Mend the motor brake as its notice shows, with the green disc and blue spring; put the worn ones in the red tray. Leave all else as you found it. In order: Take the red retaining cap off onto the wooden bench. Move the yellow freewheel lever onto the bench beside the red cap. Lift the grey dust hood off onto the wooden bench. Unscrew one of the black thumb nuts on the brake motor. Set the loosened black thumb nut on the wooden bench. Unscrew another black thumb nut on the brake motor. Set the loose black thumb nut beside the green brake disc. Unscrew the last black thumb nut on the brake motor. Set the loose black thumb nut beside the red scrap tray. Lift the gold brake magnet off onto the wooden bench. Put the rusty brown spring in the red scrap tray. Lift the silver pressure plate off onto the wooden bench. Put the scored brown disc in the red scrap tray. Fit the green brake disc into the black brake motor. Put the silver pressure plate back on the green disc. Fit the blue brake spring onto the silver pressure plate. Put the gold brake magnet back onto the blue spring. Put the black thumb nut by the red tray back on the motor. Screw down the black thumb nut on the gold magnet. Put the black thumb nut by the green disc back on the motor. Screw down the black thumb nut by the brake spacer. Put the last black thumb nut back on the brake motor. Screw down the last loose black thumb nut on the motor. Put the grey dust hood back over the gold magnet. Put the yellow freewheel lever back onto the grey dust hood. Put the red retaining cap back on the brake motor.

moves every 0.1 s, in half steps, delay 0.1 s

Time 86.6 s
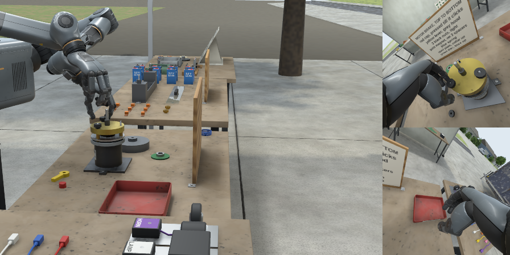C515 R430569591500600500577500436033t517522623i526571625m506572625r487541567e319511598 L419600666500600500402500480032t517478623i526426625m506431624r487460567e410524748

Li500503500
Li500499500
L500498504
L502498504
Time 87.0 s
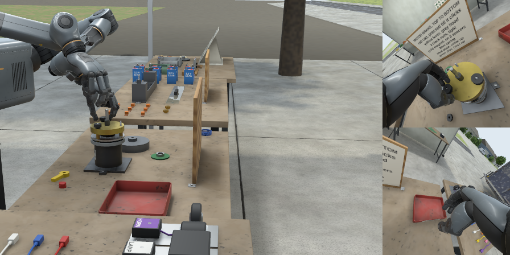C515 R430569590500600500577500436033t517522623i526571625m506572625r487541567e319511598 L421600664500600500402500480031t517477623i526430624m506429625r487460567e410525746

L510500503
L518502504e499496506
L524502494
L518500480
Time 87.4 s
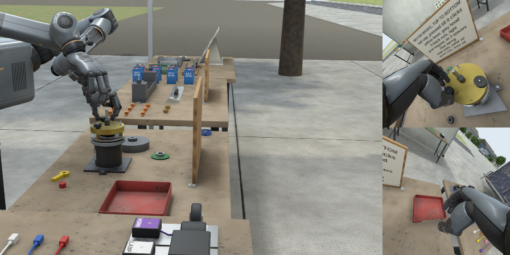C515 R429569590500600500577500436033t517522623i526571625m506572625r487541567e319511598 L423600664500600500402500480035t516481624i526429624m506429625r487460567e410525747

L485500469t501494500
L453500470t502492500
L456500500t501497500
L479498534
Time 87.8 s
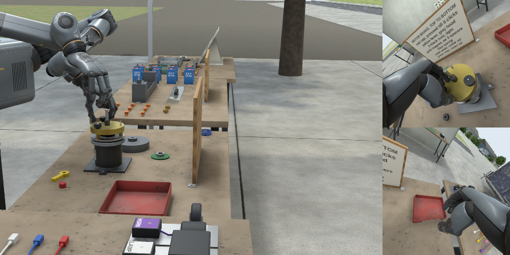C515 R430569590500600500577500436033t517522623i526571625m506572625r487541567e319511598 L419600659500600500402500480033t517477624i526429624m506424626r487460566e410525741

L485500552t500501500m500508498
L487500550m500510498e498490540
L519502532m500505499e499494530
L553500509i499508499m500501500
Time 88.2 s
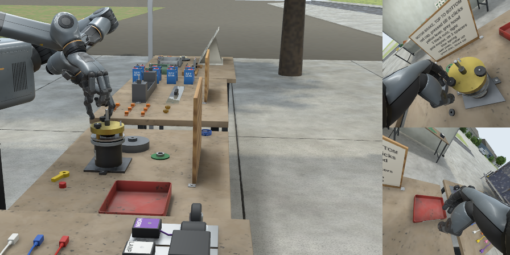C515 R430569590500600500577500436033t517522623i526571625m506572625r487541567e319511598 L417600668500600500402500480033t517477624i526425625m506430624r487460566e410524748

L541500486i500503500m500498500
L513502473i500501500
L509500467i500499500
L511500467i500499500
